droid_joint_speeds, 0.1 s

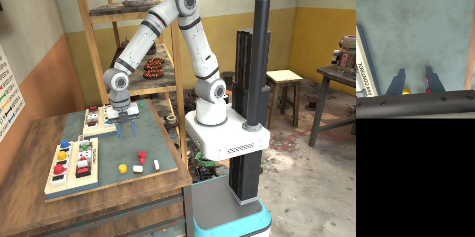R joints -20 15 117 -1 49 112, 473 149 90, 0 -1 -100, -100 2 0, 42. Torso joints 434. Base. Camera 485 962 566, -23 -85 -47, -95 30 -7

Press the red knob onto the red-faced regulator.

[-0.38, -0.03, 0.11, 0.01, -0.08, 0.38, 0.62, 0.000, 0.000, 0.000, 0.00]
